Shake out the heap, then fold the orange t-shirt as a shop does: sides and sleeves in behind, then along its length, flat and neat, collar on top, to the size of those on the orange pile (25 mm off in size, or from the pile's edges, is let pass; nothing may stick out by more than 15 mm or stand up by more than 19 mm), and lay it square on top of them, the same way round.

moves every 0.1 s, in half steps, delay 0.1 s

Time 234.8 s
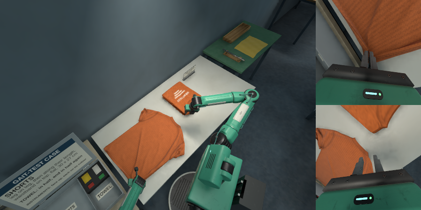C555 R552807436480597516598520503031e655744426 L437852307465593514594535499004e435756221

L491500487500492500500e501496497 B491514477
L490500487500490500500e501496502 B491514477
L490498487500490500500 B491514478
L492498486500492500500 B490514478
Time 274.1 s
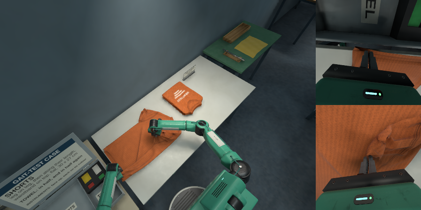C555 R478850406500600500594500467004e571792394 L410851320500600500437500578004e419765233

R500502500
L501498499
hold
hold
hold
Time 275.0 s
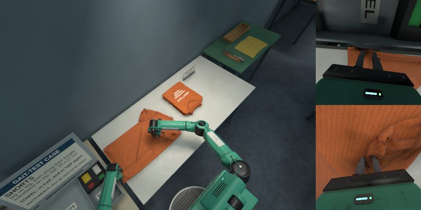C555 R478851406500600500595500468022e571792394 L410851320500600500438500578024e419765233

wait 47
R501500499
hold
R500500500
R500500500 L500498500
R500502500
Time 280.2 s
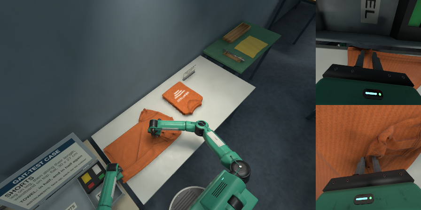C555 R478851406500600500595500468022e571792394 L410851320500600500438500578024e419765233

R499502501500500500540 L501498501
R497500503500500500540 L501496501
R494500503500502500540 L499496501
R489502503500502500525 L497496503
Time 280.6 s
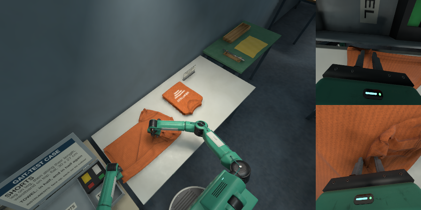C555 R477852407500600500595500468056e569792393 L409851321500600500438500578024e419765234

R485502505 L497496506
R480500506 L496494507
R473500508 L496490507
R469498510 L496486507
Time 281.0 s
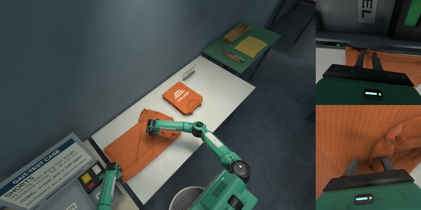C555 R472852408501600500594499467070e563791390 L408850322500600500437500578024e419765235

R464498513 L496482507
R460498514 L498476509
R459498512 L499472510
R465496511 L500468508
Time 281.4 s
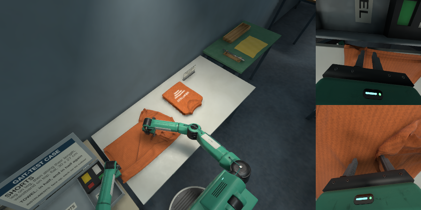C555 R463853411501600500594499467070e551789383 L407846324500600500438500578024e419763236

R475496510 L500466508
R483492506 L502464507
R490484505 L505464507e502484513
R494472503 L507462510e502484515
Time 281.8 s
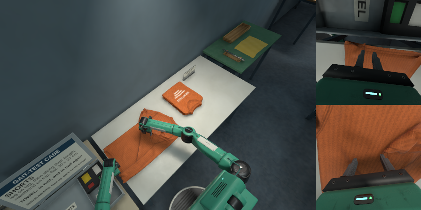C555 R457852413501600500594499467070e543786377 L406839326500600500438500578024e420760237

R497464500 L509460511e503484511
R499456499 L509462508
R500456500 L509462508
R500452500 L510460509
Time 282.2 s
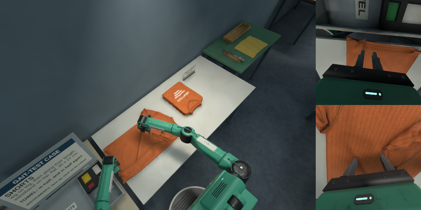C555 R455844414500600500594500467070e542782378 L408831328500600500438500578024e420756238

R503460500 L510468507
R506468500 L509472505
R504476498 L507478504
R504482498 L506486503
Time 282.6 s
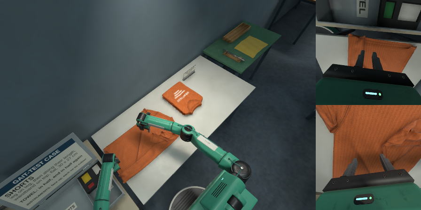C555 R455836414500600500594500467070e542778379 L409825330500600500438500578024e420754239

R503490497 L503492500
R504494498 L503494500
hold
hold
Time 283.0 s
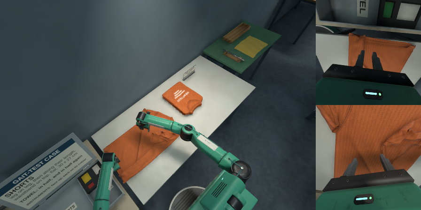C555 R455834414500600500594500467070e542778379 L409823330500600500438500578024e420753239

hold
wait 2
R508498497
hold
L504496501
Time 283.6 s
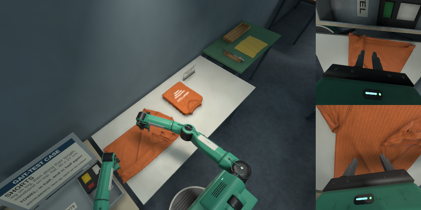C555 R456834414500600500594500467070e543778380 L409823330500600500438500578024e420753239

R504498498
hold
R504498498499500501460
R507498498499500501460
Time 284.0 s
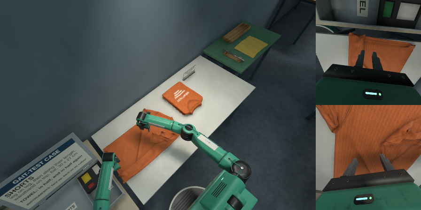C555 R456834414500600500594500467070e543778379 L409823330500600500438500578024e420753239

R508498497500500500460
R511498497500502500467
R515498495500504500500
R517498494500504500500
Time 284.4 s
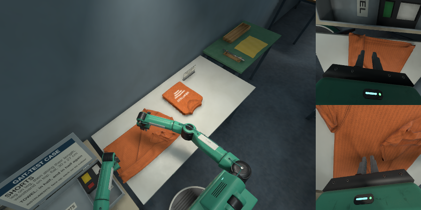C555 R457835413500600500594500466006e546779382 L409823330500600500438500578024e420753239

R518498492500506500500
R524498492500506500500
R525498490500506500500
R528498490500508500500
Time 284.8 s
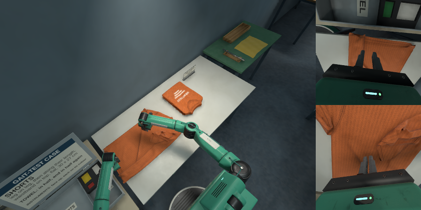C555 R461835412500600500593500462006e552781386 L409823330500600500438500578024e420753239

R529498489500510500500
R531498487499510501500
R532500489499510501500
R535500489500510500500
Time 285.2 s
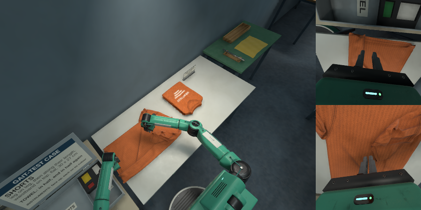C555 R467835409500600500590500456006e560783391 L409823330500600500438500578024e420753239

R535500486500512500500
R535500486500514500500
R535500486500514500500
R535500486500514500500
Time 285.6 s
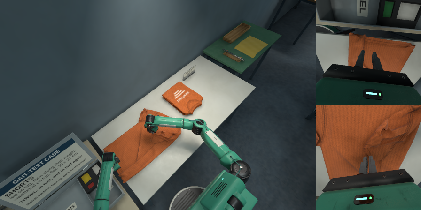C555 R474835407500600500585501447006e568785395 L409823330500600500438500578024e420753239

R536502484499514499500
R536504482497516500500
R539508481499518501500
R539516481500520500500
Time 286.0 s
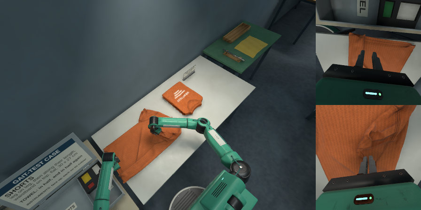C555 R481836403499600500578500437006e577788398 L409823330500600500438500578024e420753239

R539524481500522500500
R535528483500522500500
R529532486499522499500 L501498499
R518532492499516499500
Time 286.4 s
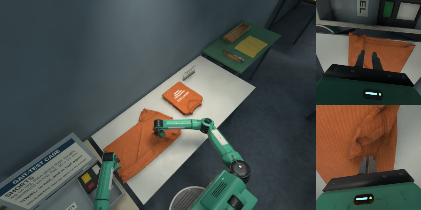C555 R489842399499600500566501425006e584793399 L410823330500600500438500578024e420753239

R510536501500508500500
R503536506
R499534507
R498522511
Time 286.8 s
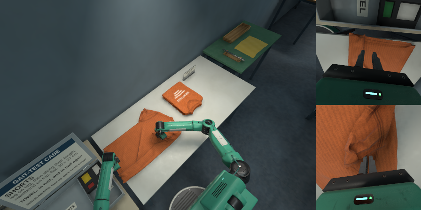C555 R490850400499600500562500421006e584796398 L409823330500600500438500578024e420753239

R496508516
R491500527
R487498537
R485498546
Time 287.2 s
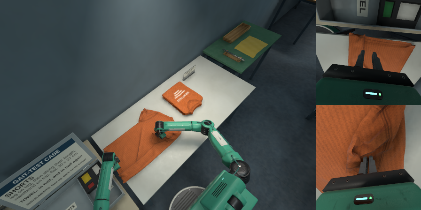C555 R488853405499600500562500421006e582796397 L409823330500600500438500578024e420753239

R484500550
R484500547
R485498543
R486496544
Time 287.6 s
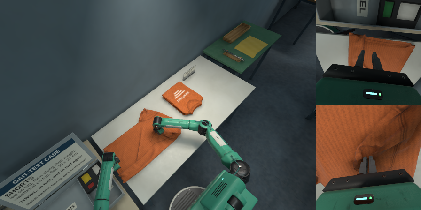C555 R484853416500600499562500421006e576794396 L409823330500600500438500578024e420753239

R486498544
R488498543
R489498541
R492498539
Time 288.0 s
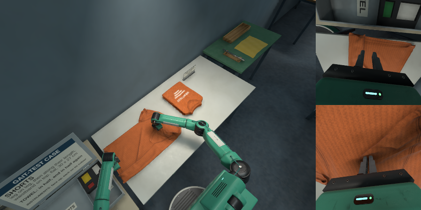C555 R481853426500600499562500421006e569791393 L409823330500600500438500578024e420753239

R494498533
R498496526
R502492521
R504486517
